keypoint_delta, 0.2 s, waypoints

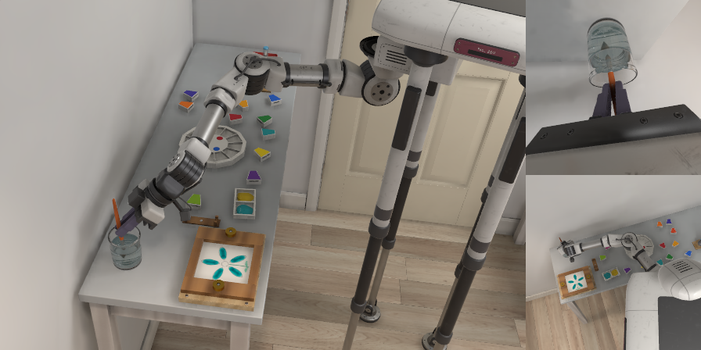R -281 991 1007, -68 71 -17, 24 1 -97, 9. Base. Camera 1099, 3 63 78, 100 -5 0

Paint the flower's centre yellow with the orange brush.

R506499488502500491498500508 B500500500
